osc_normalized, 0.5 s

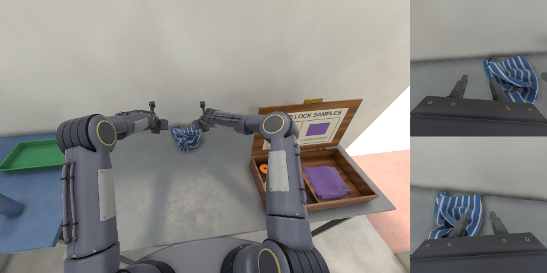R 738 -79 887, 61 13 -78, 21 -98 0, 50. L 734 133 908, 59 -11 -80, -18 -98 0, 50. Base. Head -8 47. Camera 54 -11 1545, 67 -9 -73, -14 -99 0

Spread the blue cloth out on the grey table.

[0.105, 0.017, -0.023, 0.005, -0.042, -0.003, 0.09, 0.072, -0.006, -0.014, -0.004, -0.020, -0.005, 0.10, 0.000, 0.000, 0.000, 0.000, 0.000]
